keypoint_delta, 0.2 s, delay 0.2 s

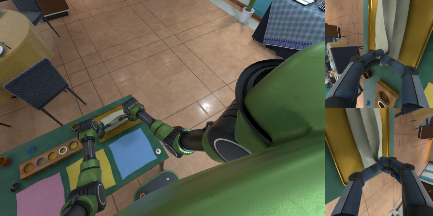R -245 903 479, -45 74 50, -39 -67 64, 0, tips 0 1 144, 12 10 146, -12 14 143. L -406 903 380, -24 74 63, 39 67 -64, 0, tips 0 13 142, 12 2 145, -12 -3 142. Base. Head -32 60. Camera 1006, 0 87 50, 100 0 0

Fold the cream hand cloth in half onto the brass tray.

R488521520496495506497495505t500520486i500480490m500491497 L487521521497495504497494504t500483492i500517490m500505498 B500500500 E501500
